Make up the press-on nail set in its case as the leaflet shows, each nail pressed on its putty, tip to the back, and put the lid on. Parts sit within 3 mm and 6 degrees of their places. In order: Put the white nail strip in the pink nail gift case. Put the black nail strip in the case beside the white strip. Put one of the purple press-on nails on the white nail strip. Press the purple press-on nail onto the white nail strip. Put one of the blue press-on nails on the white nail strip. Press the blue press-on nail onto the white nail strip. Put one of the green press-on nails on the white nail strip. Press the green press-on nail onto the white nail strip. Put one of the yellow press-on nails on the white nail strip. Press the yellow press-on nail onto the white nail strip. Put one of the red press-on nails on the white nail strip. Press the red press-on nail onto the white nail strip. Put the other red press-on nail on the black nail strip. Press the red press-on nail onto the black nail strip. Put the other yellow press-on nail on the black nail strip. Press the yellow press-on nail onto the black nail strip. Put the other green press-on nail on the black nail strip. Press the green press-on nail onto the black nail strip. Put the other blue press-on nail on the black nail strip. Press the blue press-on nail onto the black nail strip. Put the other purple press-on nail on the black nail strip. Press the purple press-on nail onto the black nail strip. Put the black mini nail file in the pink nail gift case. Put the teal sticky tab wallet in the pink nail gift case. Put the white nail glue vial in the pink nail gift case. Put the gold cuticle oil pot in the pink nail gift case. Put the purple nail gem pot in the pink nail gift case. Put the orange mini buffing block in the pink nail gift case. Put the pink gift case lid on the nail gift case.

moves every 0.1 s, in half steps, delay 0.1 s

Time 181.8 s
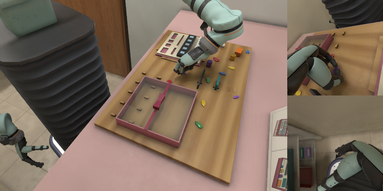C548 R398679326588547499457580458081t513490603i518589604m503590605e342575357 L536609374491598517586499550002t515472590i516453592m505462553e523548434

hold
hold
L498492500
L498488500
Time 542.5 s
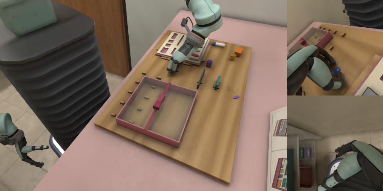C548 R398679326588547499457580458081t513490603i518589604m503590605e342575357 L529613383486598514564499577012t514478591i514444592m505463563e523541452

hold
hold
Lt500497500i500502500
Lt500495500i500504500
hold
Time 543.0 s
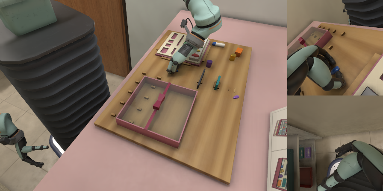C548 R398679326588547499457580458081t513490603i518589604m503590605e342575356 L529614383486598514564499577009t515476590i515446591m505463563e523541452

Li500504500
Li500504501
Lt500499501i500504501
Lt500498501i500504501
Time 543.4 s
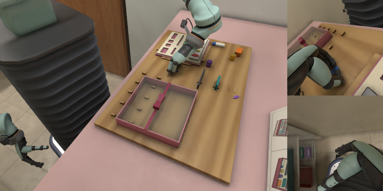C548 R398679326588547499457580458081t513490603i518589604m503590605e342575357 L529614382486598513564499577003t515473590i515450591m505463563e523541452

Lt500498500i501505500
L500502502t500500499i500501499
Lt501497497i501504497m500500498
Lt501493497i501507496m500500497
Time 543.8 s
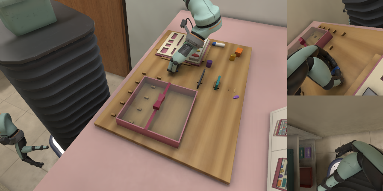C548 R398679326588547499457580458081t513490603i518589604m503590605e342575356 L529614382486598513564499577003t515473590i515451592m505463563e523541452

Lt501492497
Li501508497m500500497
Lm500500497
hold
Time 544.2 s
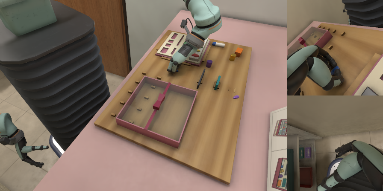C548 R398679326588547499457580458081t513490603i518589604m503590605e342575357 L529614383486598513564499577003t515473590i515451591m505463559e523541452

Li502508496m500500497
hold
hold
Lm500500498
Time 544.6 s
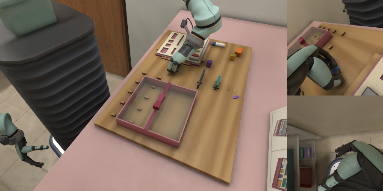C548 R398679326588547499457580458081t513490603i518589604m503590605e342575357 L529614382486598513564499577003t515473590i516452591m505463556e523541452

hold
hold
L498500500m500499498
L498498500
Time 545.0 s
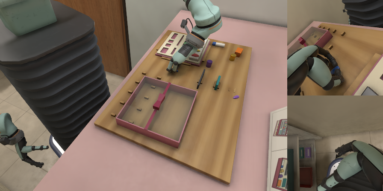C548 R398679326588547499457580458081t513490603i518589604m503590605e342575357 L529614382486598513564499577003t515473590i517452591m505463554e523541452

L498496500
L500494500
L500492500
L498492500t501494497i500505497
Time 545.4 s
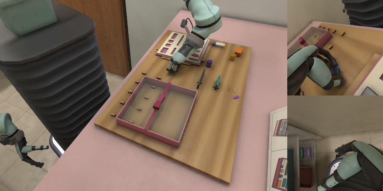C548 R398679326588547499457580458081t513490603i518589604m503590605e342575357 L529613383486598514564499577003t515473590i517452592m505462552e523541452

Lt501497498i499503498
Lm500500501
hold
hold
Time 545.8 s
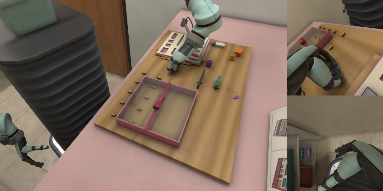C548 R398679326588547499457580458081t513490603i518589604m503590605e342575357 L529613383486598514564499577003t516473590i515452591m505462553e523541452

L500494502
L501494504500498498500
L501492506
L502490508500498500500e504488507
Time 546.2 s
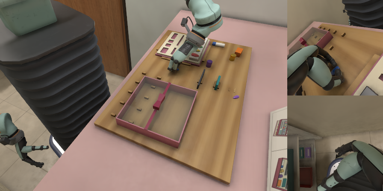C548 R398679326588547499457580458081t513490603i518589604m503590605e342575357 L529612383487598513563498577004t516473590i515452591m505462553e523540453

L500490508
L499488506
L501484506
L501484506502498500500
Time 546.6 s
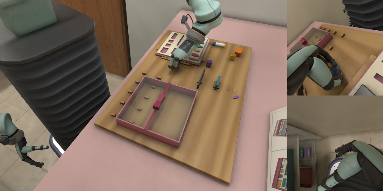C548 R398679326588547499457580458081t513490603i518589604m503590605e342575357 L530610385486598513563498578004t516473590i515452591m505462553e524538455

L501484506
L501486506
L502488508500498500500
L502488510
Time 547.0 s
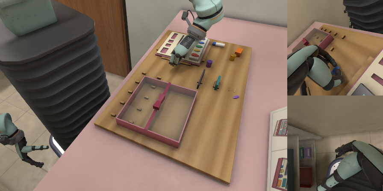C548 R398679326588547499457580458081t513490603i518589604m503590605e342575357 L530608386486598514562498578004t516473590i515452591m505462553e524536456

L502490510500498500500
L503492512
L503494512500498500500
L503494512502498500500
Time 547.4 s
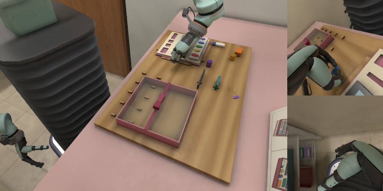C548 R398679326588547499457580458081t513490603i518589604m503590605e342575357 L531606389486598513561498579004t516473590i515452591m505462553e524534459

L505496511502498500500
L505496511
L503496514500496500500
L503498512
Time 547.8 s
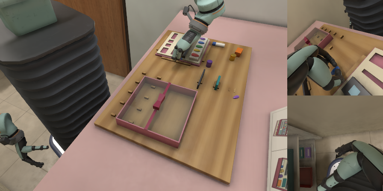C548 R398679326588547499457580458081t513490603i518589604m503590605e342575357 L533606392486598514559497581004t516473590i515452591m505462553e523533461

L505498511501498498500
L505496511501498498500t499496499m500500501
L503496512502498500500
L503498512502498500500
